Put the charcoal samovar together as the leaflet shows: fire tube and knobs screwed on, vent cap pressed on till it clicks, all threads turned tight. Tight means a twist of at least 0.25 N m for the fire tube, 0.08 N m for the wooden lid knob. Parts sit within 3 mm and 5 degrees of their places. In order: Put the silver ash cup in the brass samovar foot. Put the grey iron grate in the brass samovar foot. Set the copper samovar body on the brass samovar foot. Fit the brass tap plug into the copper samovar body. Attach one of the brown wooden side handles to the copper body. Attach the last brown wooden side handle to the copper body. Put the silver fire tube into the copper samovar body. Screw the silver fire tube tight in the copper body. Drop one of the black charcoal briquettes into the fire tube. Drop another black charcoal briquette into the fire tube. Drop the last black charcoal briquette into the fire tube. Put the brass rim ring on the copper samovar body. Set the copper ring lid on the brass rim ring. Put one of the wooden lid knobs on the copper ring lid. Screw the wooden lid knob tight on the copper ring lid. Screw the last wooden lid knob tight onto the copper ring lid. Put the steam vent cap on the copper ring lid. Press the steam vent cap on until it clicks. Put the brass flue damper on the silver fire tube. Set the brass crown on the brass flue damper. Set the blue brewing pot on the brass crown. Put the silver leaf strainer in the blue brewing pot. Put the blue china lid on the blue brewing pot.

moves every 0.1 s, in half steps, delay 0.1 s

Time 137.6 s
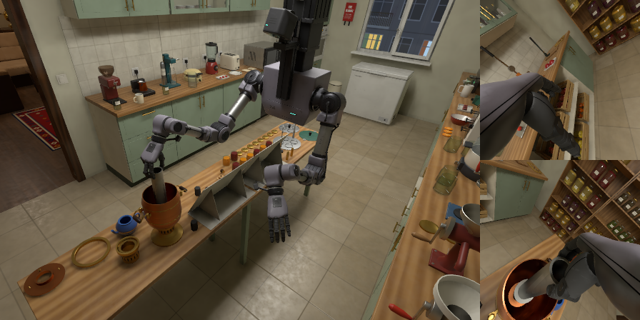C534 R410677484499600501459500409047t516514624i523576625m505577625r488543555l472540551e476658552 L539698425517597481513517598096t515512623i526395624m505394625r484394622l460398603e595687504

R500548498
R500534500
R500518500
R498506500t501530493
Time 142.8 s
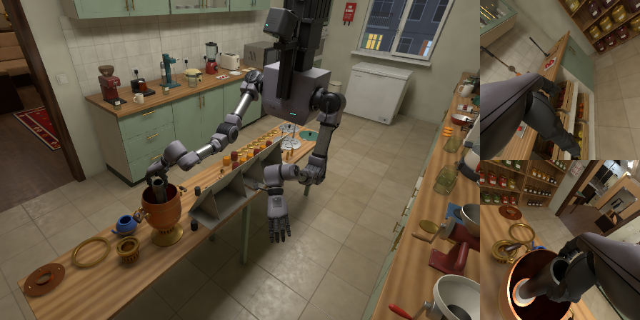C534 R409693483500600500401500511059t515509624i524583625m505584625r488542557l472540552e489657542 L539698425517597481513517598096t515512623i526395624m505394625r484394622l460398603e595687504

R498498502500408500500t500499500m500501500r500498506l500499505
R498498500500406502500r500500505l500499504
R500500500498406500500l500499504
R500500500498408500500r500500502
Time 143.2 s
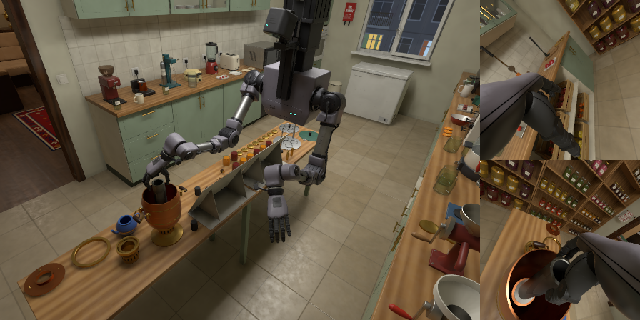C534 R409693484500600501416500445064t515507624i524586625m505586625r489540565l473538558e486665551 L539698425517597481513517598096t515512623i526395624m505394625r484394622l460398603e595687504

R498498500500406500500
R500498500500408498500t500501500
R500500500498406498500t500502500i500498500m500498500
R500498502498404498500t500505500i499495500m500495500
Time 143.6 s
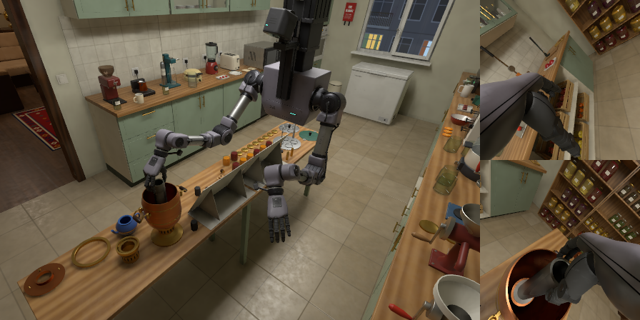C534 R409693484499600501463501407064t515507624i524586625m505586625r489540566l473538559e478662555 L539698425517597481513517598096t515512623i526395624m505394625r484394622l460398603e595687504

R500498502498412498500t500508500i499491500m500492500
R500498500498448498500t500505500i500495500m500495500
R500498500t500499500i500495500m500495500
R502500500500500498500t500501500i500499500m500499500
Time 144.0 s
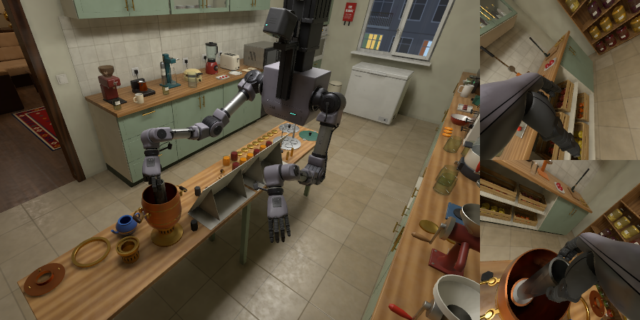C534 R409693484499600500521500402053t515511625i523579625m505579625r489540566l473538559e466650554 L538698425517597481513517598096t515512623i526395624m505394625r484394622l460398603e595687504

R500500500500510498500t500506500i500498500m500498500r500500499l500500499
R498500500500542500500t501512499i500496500m500496499r500500497l500500497
R500502500500574500500t501515498i500494499m500495498
R502502498500588500500r500500497
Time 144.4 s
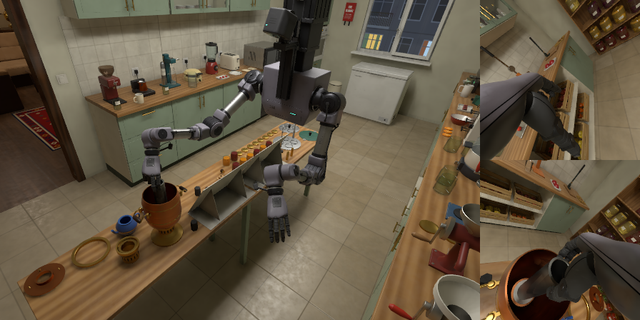C534 R409693484499600500500500400050t514513624i523578625m505577625r489540564l473538557e471658556 L539698425517597481513517598096t515512623i526395624m505394625r484394622l460398603e595687504

R502502498500592500500t503515499i499490499m500492499r500500497l500500498
R502502498500594500500t503515498l500500498
R502500498500592500500i499491499r500500497l500500498
R502502498500594500500r500501497l500501498
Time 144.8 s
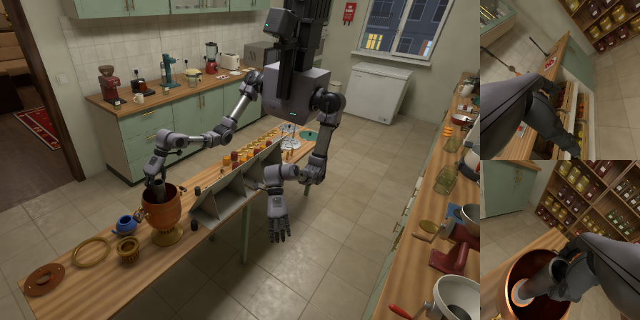C534 R409693484500600500436500423049t513513624i523577626m505577625r489540561l473538555e484665553 L539698425517597481513517598096t515512623i526395624m505394625r484394622l460398603e595687504

R502502498502594500500
R502502498502592500500t504515498r500501498l500501498
R502502498502592500500
R503502496502596500500r500501498l500501498
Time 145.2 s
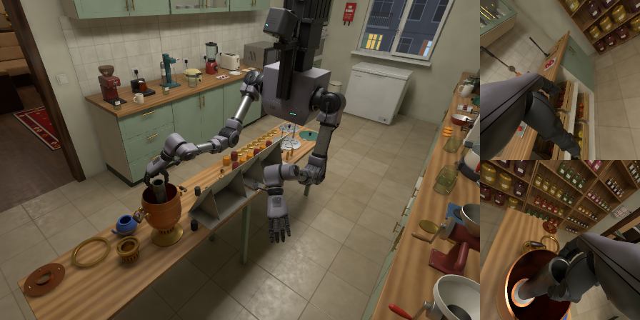C534 R409693484500600500402500482049t514513624i523577625m505577625r488541558l473539553e489660544 L539698425517597481513517598096t515512623i526395624m505394625r484394622l460398603e595687504

R503502496502588500500t503511499i499493499m500495499r500501499
R505500497500552500500t501504500i500498500m500498500r500500501l500500501
Rt501500500i500501500m500501500r500499501
Rt500499500
